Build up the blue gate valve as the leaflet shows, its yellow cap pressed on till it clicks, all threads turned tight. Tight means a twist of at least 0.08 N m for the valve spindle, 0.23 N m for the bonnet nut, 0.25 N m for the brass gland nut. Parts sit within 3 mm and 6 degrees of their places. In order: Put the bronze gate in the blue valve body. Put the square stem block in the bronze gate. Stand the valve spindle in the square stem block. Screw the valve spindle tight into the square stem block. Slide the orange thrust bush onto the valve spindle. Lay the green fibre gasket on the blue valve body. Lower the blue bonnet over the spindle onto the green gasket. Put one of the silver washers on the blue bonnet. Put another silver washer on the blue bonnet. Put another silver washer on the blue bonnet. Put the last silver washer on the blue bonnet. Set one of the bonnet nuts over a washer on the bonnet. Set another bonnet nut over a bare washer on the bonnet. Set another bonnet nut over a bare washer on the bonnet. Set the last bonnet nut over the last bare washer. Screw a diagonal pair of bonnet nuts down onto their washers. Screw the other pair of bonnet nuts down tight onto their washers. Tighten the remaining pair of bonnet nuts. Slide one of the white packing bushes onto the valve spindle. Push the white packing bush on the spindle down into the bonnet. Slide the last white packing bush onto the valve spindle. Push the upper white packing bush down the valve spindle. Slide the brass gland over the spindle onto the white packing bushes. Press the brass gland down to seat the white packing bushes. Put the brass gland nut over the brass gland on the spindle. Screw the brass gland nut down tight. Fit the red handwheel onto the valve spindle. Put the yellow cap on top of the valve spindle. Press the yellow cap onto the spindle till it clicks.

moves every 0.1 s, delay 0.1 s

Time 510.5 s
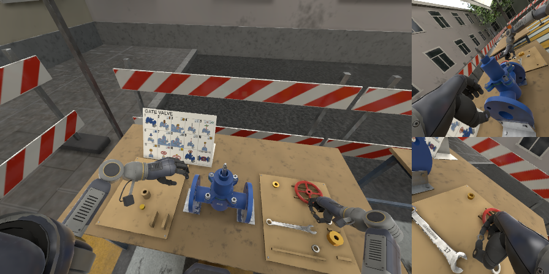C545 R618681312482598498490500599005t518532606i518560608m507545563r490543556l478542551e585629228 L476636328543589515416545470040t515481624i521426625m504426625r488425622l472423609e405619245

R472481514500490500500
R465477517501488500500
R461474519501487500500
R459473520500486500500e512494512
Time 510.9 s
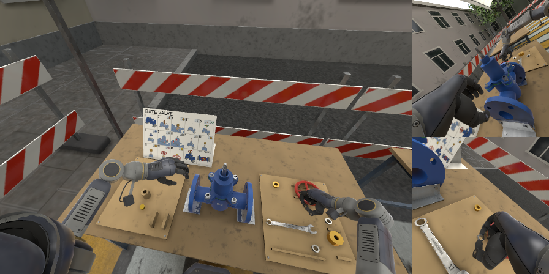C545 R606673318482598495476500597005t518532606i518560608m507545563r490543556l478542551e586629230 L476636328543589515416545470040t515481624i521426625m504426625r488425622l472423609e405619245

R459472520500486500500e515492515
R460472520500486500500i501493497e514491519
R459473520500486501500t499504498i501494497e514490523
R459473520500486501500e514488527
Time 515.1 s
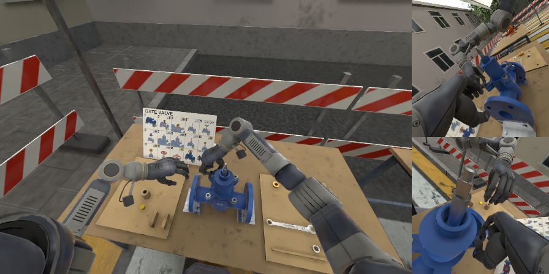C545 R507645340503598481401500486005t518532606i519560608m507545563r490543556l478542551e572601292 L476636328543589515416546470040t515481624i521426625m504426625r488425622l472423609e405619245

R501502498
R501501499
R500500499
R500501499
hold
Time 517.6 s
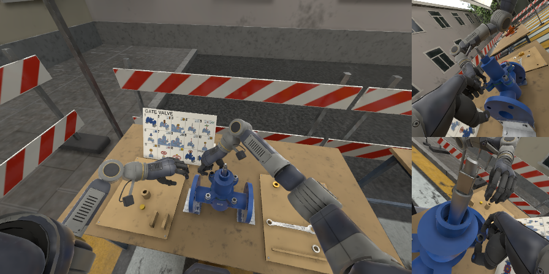C545 R507646340503598481401500486015t517526606i517568608m506544572r490541563l478540557e571601291 L476636328543589515416546470040t515481624i521426625m504426625r488425622l472423609e405619245

R501484498r500500502
R501485498l501500501
R501490499r500499501
R500495499
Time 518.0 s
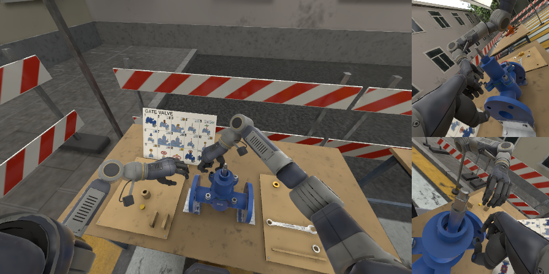C545 R507640339503598482401500486015t517526606i517568608m506544574r490541565l478540558e572600292 L476636328543589515416546470040t515481624i521426625m504426625r488425622l472423609e405619245

R500498499l500499501
hold
hold
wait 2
R501497499 L500497499
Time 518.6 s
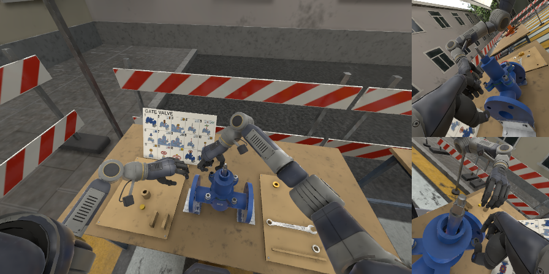C545 R507639339503598481401500486015t517526606i517568608m506544574r490540566l479539560e572599292 L476636328543589515416546470040t515481624i521426625m504426625r488425622l472423609e405619245

R501491499e501489501 L500491499e500491501
R501483499e501480501 L501483498e500482501
R501476499e500477501 L501477498e499478502
R501474498e499478501 L501474498e498479503
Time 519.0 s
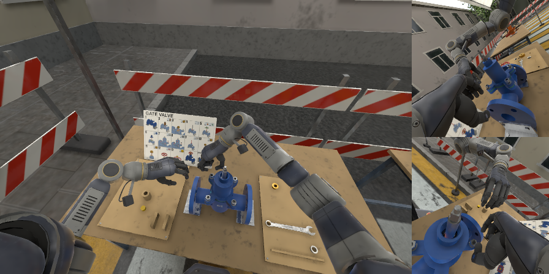C545 R507638340502598481401500486015t517526606i517568608m506544574r490540566l479539560e573600293 L476635328543589515416545470040t515481624i521426625m504426625r488425622l472423609e405620245

R500476498e499479501 L501476499e499480503
R500480499e499480500 L500481499e500481502
R501481499e499480500 L500482499e500481501
R501484499e499481500 L501484499e502481500
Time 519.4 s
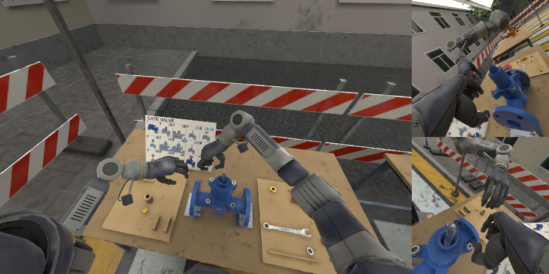C545 R507637339503598481401500486015t517526606i517568608m506544574r490540566l479539560e573599293 L475634328543589515416545470040t515481624i521426625m504426625r488425622l472423609e405620245

R501491499e499486499 L501491499e502486500
Le501495500
hold
hold
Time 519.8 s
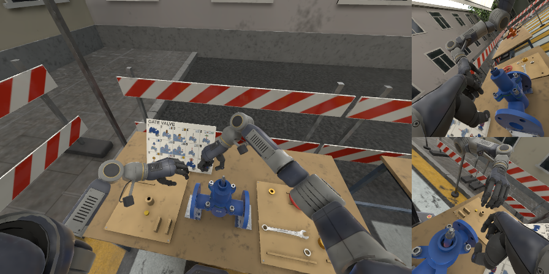C545 R507639340503598482401500486015t517526606i517568608m506544574r490540566l479539560e572599293 L476636328543589515416546470040t515481624i521426625m504426625r488425622l472423609e405619245

hold
hold
Rt507503502i499505503m500500503
Rt530518502i499526509m499503521r500497508l500500502
Rt545537493i503553503m498538549r497516541l499502520
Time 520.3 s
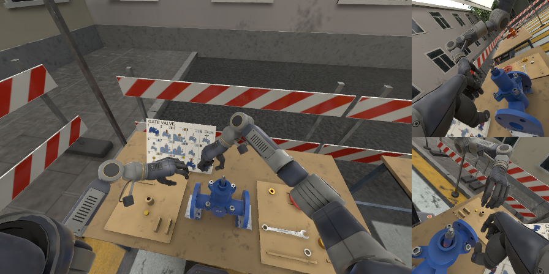C545 R507639340503598481401500486015t519527607i517569609m506544575r490540566l479539560e573599293 L476636328543589515416546470040t515481624i521426625m504426625r488425622l472423609e405619245

Rt541552479i505563488m498591536r493563552l490530543
Rt516556468i509542485m499599506r493597526l482568534
Rt493544472i508522485m500566482r496583494l482579503
Rt490524482i505508492m501519489l487552483
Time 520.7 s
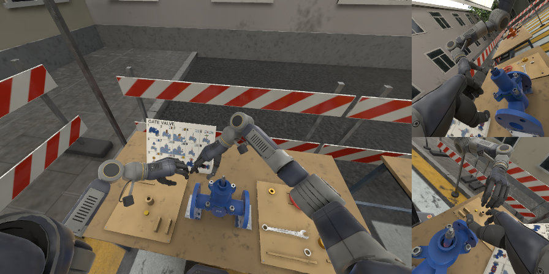C545 R507639340503598481401500486037t570578591i521635605m504625622r484597621l471568604e573599293 L476636328543589515416546470040t515481624i521426625m504426625r488425622l472423609e405619245

Rt491509495i500498502m500503498r500511492l498520485
Rt497493506i495476519m499476513r500488508l500502498
R500499498t492477513i491443528m500424509r502443516l505472515 Lm500499501
Rt482463512i493417519m502407477r506410488l513432507
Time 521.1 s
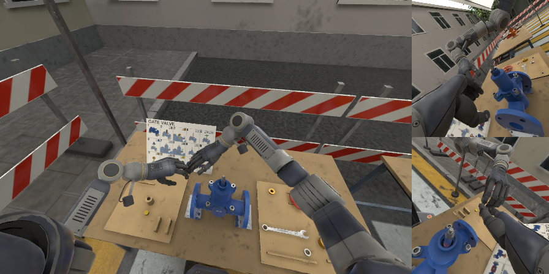C545 R507639340503598481401500486022t558601577i524634607m504640613r483635606l459620588e573599293 L475636328543589515416546470040t515481624i521426625m504426625r488425622l472423609e405619245

Rt470455501i497434505m503430452r507422455l516425476
Rt473466495i502461496m503473462r506461452l511451457
Rt483480494i501489497l507485470
Rt491491496i500497499m500499494l503499487
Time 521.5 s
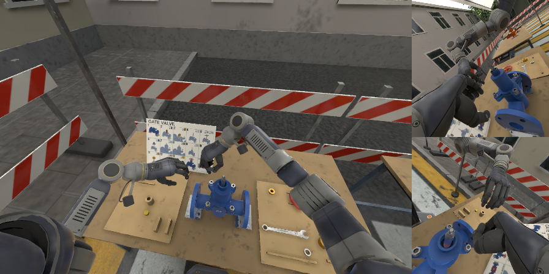C545 R507639339503598481401500486000t530554585i517552626m506545581r490540577l475539573e573599293 L476636328543589515416546470040t515481624i521426625m504425626r488425622l472423609e405619245

Ri500496499m500499495r500500495
Rt497499498i500499500r500501496l500501497 Lt508496501i500493500m500498500
Ri500499500 Lt534480496i501477499m500485502r499492501l500498500
Ri500499500 Lt550459482i503454489m500457499r498475501l496488498
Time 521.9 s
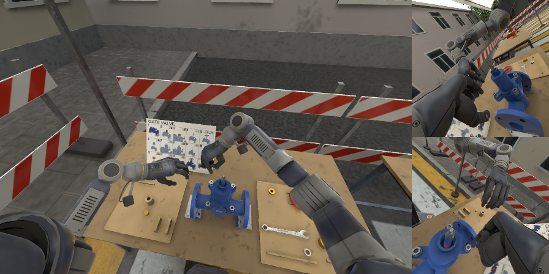C545 R507639339503598481401500486000t521545581i517548625m506543575r490540567l477538560e573599293 L476636328543589515416546470041t517480625i521424625m504425626r488425622l472423609e405619245

Rt500500499 Lt543442465i505447478m500437486r496447488l493475493
Lt512437456i504458475m500442476r496445479l490463482
Ri500501500 Lt491454465m500471483r497461477
Lt490478483i501491491
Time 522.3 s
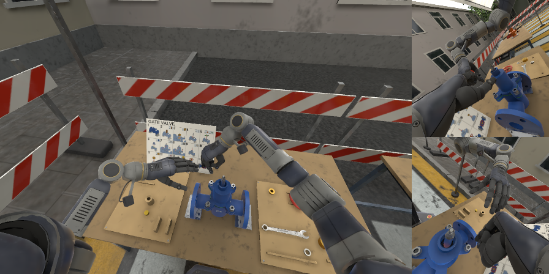C545 R507639339503598481401500486000t521544580i517547624m506543575r490540566l477539560e573599293 L476636328543589515416546470042t573421592i525367607m504361615r484374613l465397602e405619245

Lt492494497i499502503m500504503r500495495l499495495
Lt496509508i493528521m500528515r501511509l500501501
Ri500502501 Lt489523513i490561530m500579508r503556521l502524513
Lt479537510i493581519m502593475r506593495l511565505
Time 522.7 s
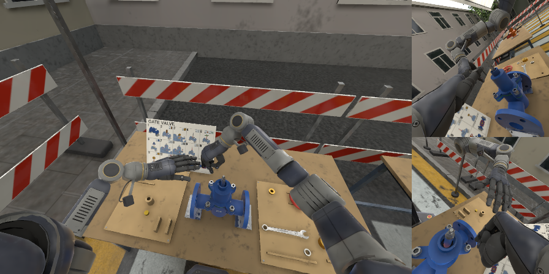C545 R507639339503598481401500486000t521544580i518546624m506543575r490540566l477539560e573599293 L476636328543589515416546470022t560401578i524366607m504362614r483360602l461382590e405619245

Lt465542498i498562505m502568454r506583456l515574474
Lt467542496i501532498m502525462r504543447l511550459
Lt469542495i500509498l507515466
Lt473540492i499505499r501500492
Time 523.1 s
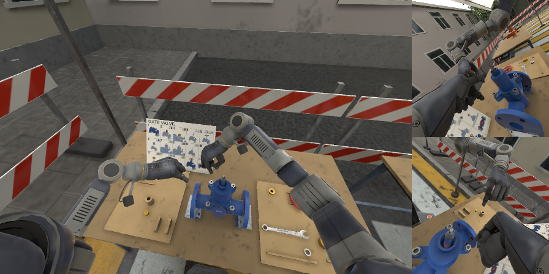C545 R507639339503598481401500486000t521544580i518548625m506543575r490540566l477539560e573599293 L476636328543589515416545470000t553413590i516441627m506456582r489460575l475461574e405619245

Lt472542490i499506499m500501498r500500498l501499495
R508500498501502503500 L501500498500496501500t475541491i498506498m501501498r500500499
R519500496502505506500 L502501497499490501500i498504499m501501498
R528499493504508509500 L503501496499485501500t490531495i499504499m500499497e505501480
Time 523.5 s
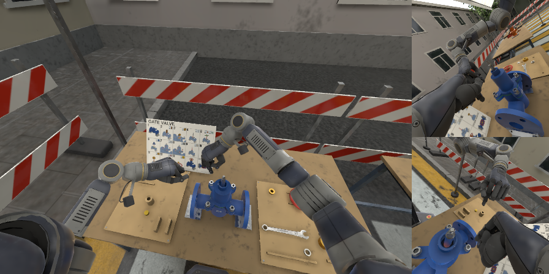C545 R508639339501598482401498487000t521544580i518548625m506543575r490540566l477539560e574600291 L476636328542589516417545468000t536422586i516447626m506457577r490460566l478461560e406620243

R533499492505510512500 L504502496500481502500t495510498i498500500e479480484
R535500493506510512500 L503503496500480502500t497504499e463465492
R531503493505510511500 L502503496499482502500t499502499e471471498
R528504494505509510500 L502502497499484501500t499502499i498502499e484482500
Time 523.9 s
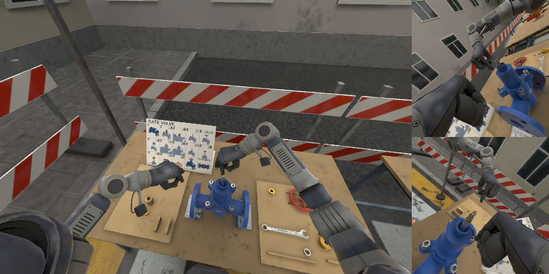C545 R521639337483598490402483500000t521544580i518548625m506543575r490540566l477539560e585610278 L476638327534591525427542446000t526454581i517449625m506456574r490460566l478461560e398612237

R527505494505509509500 L502502497500484501500t498502499e491490500
R524509495504508508500 L503502497499484501500t498502500i499501499e496496501
R518515495503506506500 L503501497499483501500t497501500e501502503
R514520496503504504500 L502502497499483501500i499501500e504506503
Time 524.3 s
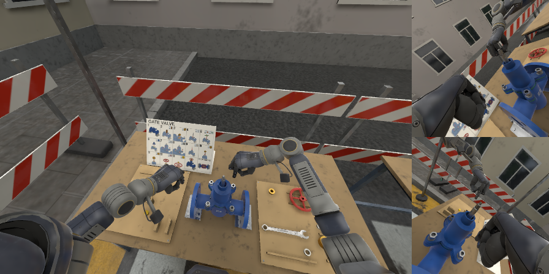C545 R532642336468595501406468512000t521544580i518548625m506543575r490540566l477539560e588619263 L477639326526591531442540429000t525456580i517451625m506456574r490460566l478461560e393607237

R512522497503503503500 L502502498499482501500t498500500i500503500e509512503
R507522498502502502500 L503503498499478501500i500503499e519521505
R502521498 L507504496499475501500i499500500e526528509
R501515499 L519505488499479501500i499498501e527527519
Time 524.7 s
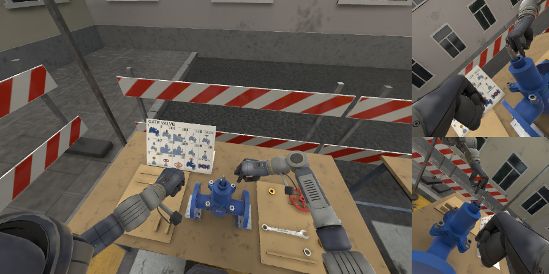C545 R537651335463593507409462516000t521544580i518548625m506543575r490540566l477539560e586624256 L478641325515592535464538415000t522456580i518454624m506456574r490460566l478461560e398612238

R500507499 L531506479500486501500i499498501e523522534
L537507475500493501500t499499500i500499500e520516543
L538508474e523514540
L533513477e524512529
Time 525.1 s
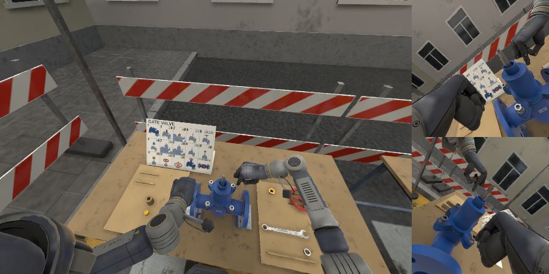C545 R537656335463593507409463516000t521544580i518548625m506543575r490540566l477539560e585624255 L490643318506593537484537409000t522456580i517453624m506456574r490460566l478461560e408622251

L526518481500500500500i500498501e520509521
L515522489i500498501e509502517
L505523495e501497515
L500516499e498496512
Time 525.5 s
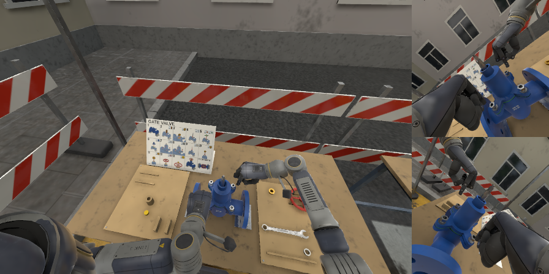C545 R537655335463593507409463516000t521544580i518548625m506543575r490540566l477539560e585624255 L501651310506593537484537409000t521456580i518453624m506456574r490460566l478461560e416625262

L499507500e499497509
L499502499
hold
hold
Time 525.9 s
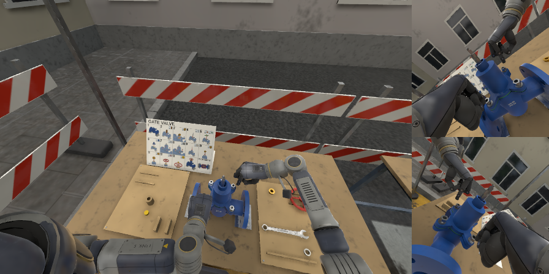C545 R537655335463593507409463516000t521544580i518548625m506543575r490540566l477539560e585624255 L502655310506593537484537409000t521456580i518452625m506456574r490460566l478461560e415624266

L500500499
hold
hold
L500499499
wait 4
R499500499
hold
hold
hold
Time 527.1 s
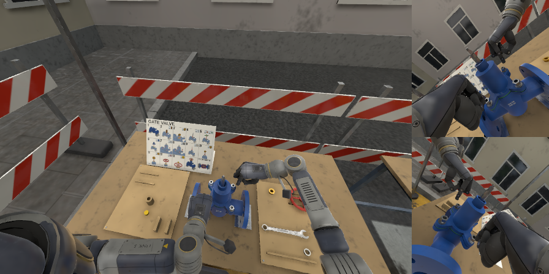C545 R537656335463593507409463516000t521544580i518548625m506543575r490540566l477539560e585624255 L502655310506593537484537408000t521456580i518452625m506456574r490460566l478461560e415624266

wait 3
R500504500500501500500 L499505499
R500509500499501500500 L498511500e497496508
R499511499 L499512500e498495511
R500511499 L500511500e499496510
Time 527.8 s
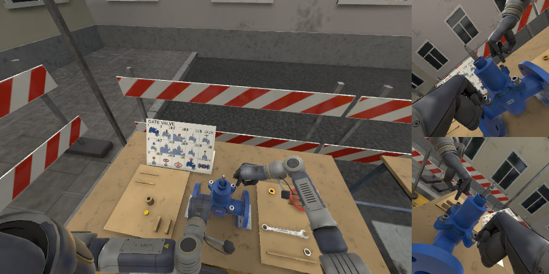C545 R537658335463593506409463517000t521544580i518548625m506543575r490540566l477539560e585625255 L501659310506593537484537409000t521456580i518452625m506456574r490460566l478461560e415623268

R500508499 L500508499e500498508
R499504499 L499504499e499497508
R495501496 L497502503e497495509
R491500494 L495500507e495494509
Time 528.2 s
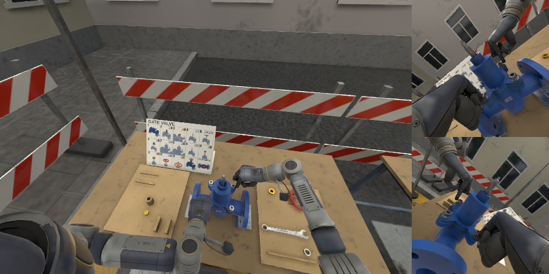C545 R536662335463593506409463517000t521544580i518548625m506543575r490540566l477539560e584625255 L501662310506593537484537409000t521456580i518452625m506456574r490460566l478461560e415622272

R492499494i499501500 L494499507i499499500
R494499495 L494499505501500500500i499496501
R493499497 L496500506
R491500499i499506502 L499500508i499495502
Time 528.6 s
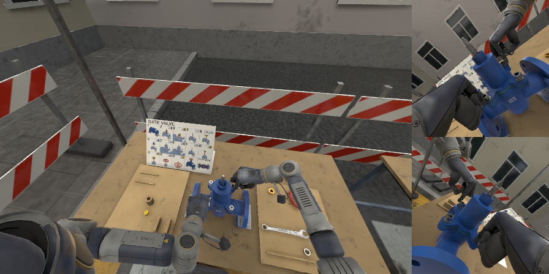C545 R534662333463593506409463517000t521544580i518544623m506543575r490540566l477539560e583626253 L499662313506593537484537409000t521456580i518458622m506456574r490460566l478461560e413620275

R489500501 L501500510i498493503
R489500503i498508503 L502500511i498492504
R491500504i499505502 L504500510i498490504
R494500504i499504501 L506500508i498491503
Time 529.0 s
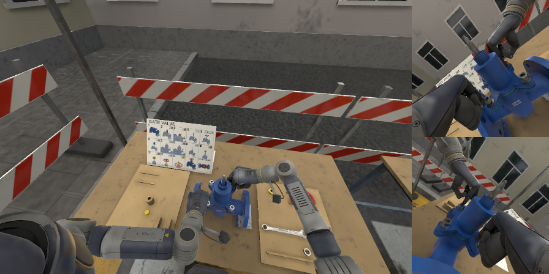C545 R530662334463593506409463517000t521544580i517549625m506543575r490540566l477539560e583626254 L499662318506593537484538409000t521456580i517453624m506456574r490460566l478461560e413619275

R500499504i500499500 L507499500i499496501
R504498505i500499500 L507499493i500501500
R504498506i500499500 L508499493i501503499
R503499507 L508500496i500501500
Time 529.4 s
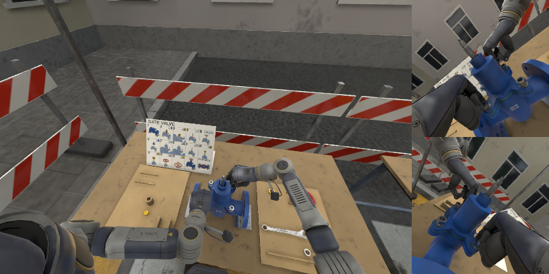C545 R529662336463593506409463517000t521544580i517550625m506543575r490540566l477539560e582625256 L502662317506593537484538409000t521455580i517449626m506456574r490460566l478461560e415621274

R504500508i501497499 L508500496
R505500506i501496499 L506500495i500503499
R506499501 L503499493i501504499
R508499497i500497499 L500499491i501504499
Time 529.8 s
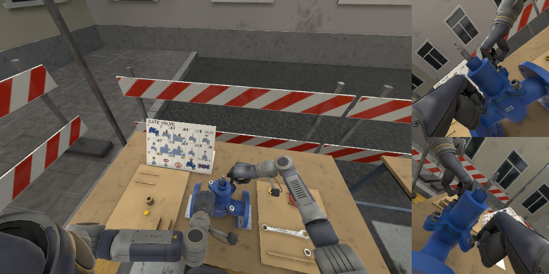C545 R531662339463593506409463517000t521544580i517548625m506543575r490540566l477539560e583624259 L505662316506593537484538409000t521455580i517449625m506456574r490460566l478461560e418623272

R509499496i500497499 L498499490
R509500496 L497500489i501506498
R509500495i501496499 L496500489i500507498
R507499494i500497499 L495499491i500505498
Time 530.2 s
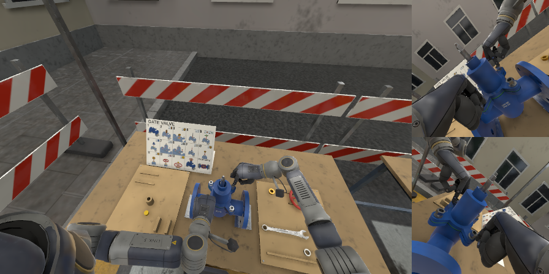C545 R535662338463593506409463517000t521544580i517547624m506543575r490540566l477539560e583624258 L505662312506593537484538409000t521455580i518452624m506456574r490460566l478461560e418623273

R500499493i499500500 L493499499i500502499
R493500491i500502501 L491500506i500499500
R493500491 L490500506
R494500491 L490500503i500498501
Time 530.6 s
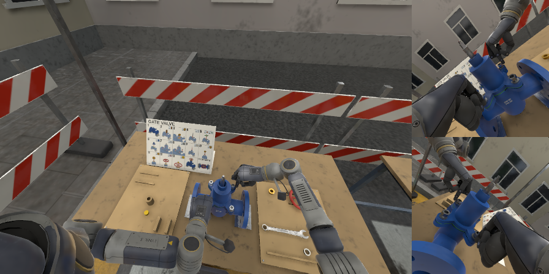C545 R535662335463593506409463517000t521544580i518544623m506543575r490540566l477539560e583625256 L502662312506593537484538409000t521456580i518457623m506456574r490460566l478461560e416621274

R495499492e501502494 L491500502t500499500
R495499494i499504501 L493500503
R493500497 L497500506i499495502
R490500500 L499500509i498494502
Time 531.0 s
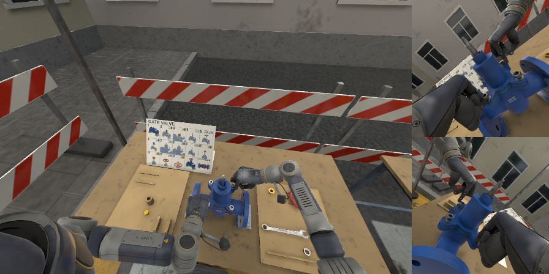C545 R534662333463593506409463517000t521544580i518544623m506543575r490540566l477539560e583626253 L499662313506593537484538409000t521456580i518458622m506456574r490460566l478461560e413619276

R489500501 L501500510i498492503
R489500503 L503500511i498491503
R491500504i499506502 L504500510i498492503
R493500504i499507502 L505500507i498492502
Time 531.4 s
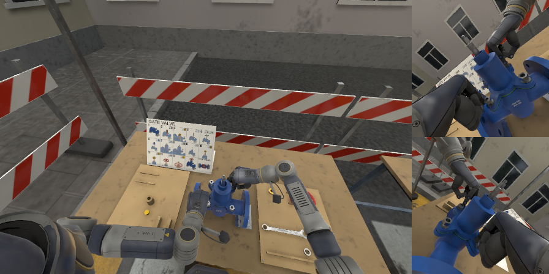C545 R530662333463593506409463517000t521544580i518545623m506543575r490540566l477539560e582626254 L500662318506593537484538409000t521456580i517453624m506456574r490460566l478461560e413619276

R499499504i499507502 L506499500i499496501
R504499505i499506502 L507499494i500502499
R504499507i499503501 L508499493
R503499508 L508500496i501504499
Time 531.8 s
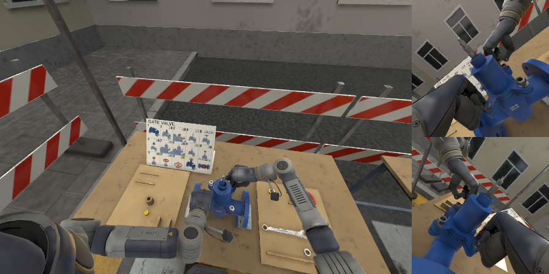C545 R529662336463593506409463517000t521544580i517551626m506543575r490540566l477539560e582625256 L502662317506593537484538409000t521456580i517449625m506456574r490460566l478461560e415621275

R503499507i500498499 L508500497i500503499
R504500505 L507500495
R506500501i500498499 L502500492i500503499
R508499498 L499499490i501504499
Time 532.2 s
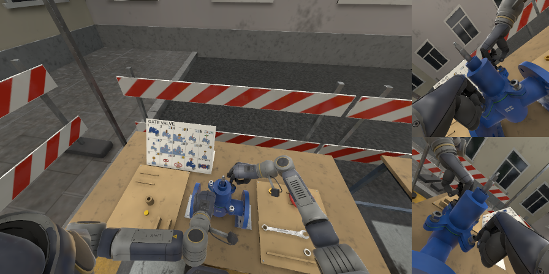C545 R531662339463593506409463517000t521544580i517549625m506543575r490540566l477539560e583624259 L505662316506593537484538409000t521456580i517451625m506456574r490460566l478461560e418623274

R509499497i500502501 L498499490
R509499496 L497500490i501507498
R508499496i500499500 L496500489i500506498
R506499495i501495499 L495499491i500504498
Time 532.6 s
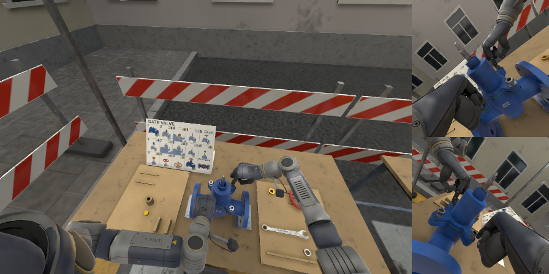C545 R535662338463593506409463517000t521544580i516555627m506543575r490540566l477539560e584624258 L505662312506593537484538409000t521456580i518453624m506456574r490460566l478461560e418623274

R500500492i501494498 L493499499
R494500489i501493498 L491500505i500499500
R492500488i501494498 L490500505i499496502
R492501487i500497499 L490500502i499494502
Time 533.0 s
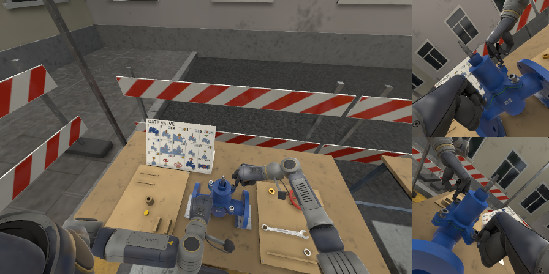C545 R536662337463593507409463517000t521544580i517546624m506543575r490540566l477539560e583625256 L502662312506593537484538409000t521457580i518457623m506456574r490460566l478461560e416621275

R494500491 L491500502
R496500494i500501500 L493500504i499495502
R494500498 L496500507
R492500500i499504501 L500499510i499495502
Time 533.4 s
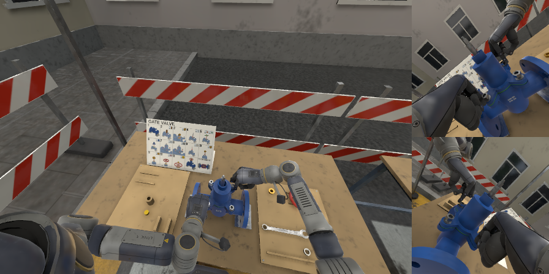C545 R533662333463593506409463517000t521544580i518543623m506543575r490540566l477539560e582626254 L499662313506593537484538409000t521456580i518456623m506456574r490460566l478461560e413619277

R491500501i499502501 L502499510i499492503
R491500502i499505503e501498503 L503499509i498491503
R491500503i499506503e502498504 L504500508
R493500504i499507503 L505500507i499496501
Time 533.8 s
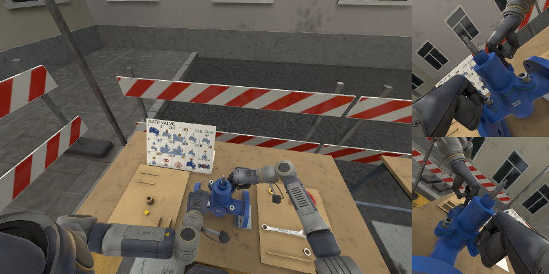C545 R530662333463593506409463517000t521544580i518543623m506543575r490540566l477539560e582626254 L500662318506593537484538409000t521456580i517449625m506456574r490460566l478461560e413619277

R498499505i499506502 L505499501i500502499
R504498506i499504501 L507499494i501504499
R505499507i500501500 L508500493
R503500507i500498499 L509500495
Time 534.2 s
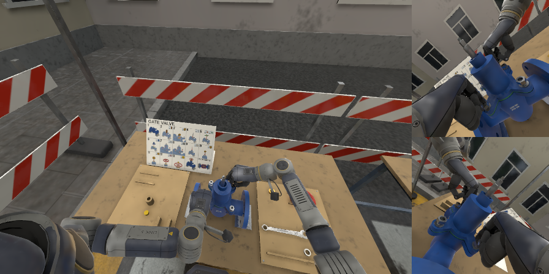C545 R529662336463593506409463517000t521544580i517550625m506543575r490540566l477539560e583625256 L502662318506593537484538409000t521456580i517450625m506456574r490460566l478461560e415620276

R503499507 L509500496i500503499
R504499505 L507500495
R506500501i500502501 L502499492i500504499
R508500498i500499500 L499499491
